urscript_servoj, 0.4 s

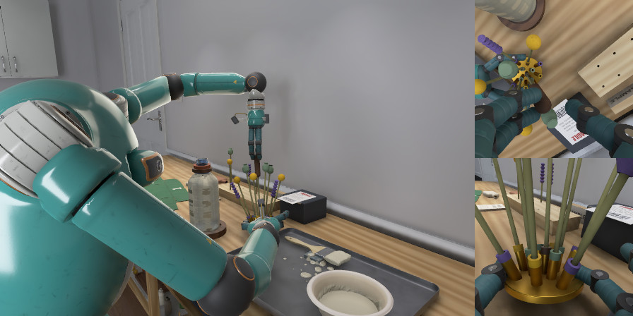R joints 59 17 -64 76 111 -10 15, 479 222 42, 26 94 -20, 96 -23 14, 87, tips 0 -53 149, 12 76 146, -12 27 147. L joints 101 83 -78 93 -70 87 99, 492 334 229, -3 -12 -99, 39 91 -12, 24, tips 0 20 145, 12 -21 147, -12 -21 147. Torso joints 455. Base. Camera 211 -711 447, 20 96 -21, 98 -21 -3
servoj([1.0301, 0.2901, -1.1110, 1.3188, 1.9439, -0.1680, 0.2590]) # right
rq_move(79) # right
set_thumb([0.000, -0.053, 0.149]) # right
set_index([0.012, 0.076, 0.146]) # right
set_middle([-0.012, 0.027, 0.147]) # right
servoj([1.7541, 1.4521, -1.3689, 1.6245, -1.2266, 1.5168, 1.7248]) # left
rq_move(206) # left
set_thumb([0.000, 0.020, 0.145]) # left
set_index([0.012, -0.021, 0.147]) # left
set_middle([-0.012, -0.021, 0.147]) # left
set_torso([0.455])
set_base([0.000, 0.000, 0.0000])

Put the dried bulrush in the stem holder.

servoj([1.0281, 0.2986, -1.1154, 1.3159, 1.9435, -0.1738, 0.2598]) # right
rq_move(105) # right
set_thumb([0.000, -0.050, 0.150]) # right
set_middle([-0.012, 0.016, 0.143]) # right
servoj([1.6667, 1.4652, -1.3769, 1.3796, -1.2595, 1.5245, 1.4457]) # left
rq_move(210) # left
set_thumb([0.000, 0.021, 0.145]) # left
set_index([0.012, -0.019, 0.147]) # left
set_middle([-0.012, -0.017, 0.146]) # left
set_torso([0.454])
set_base([0.000, 0.000, -0.0003])
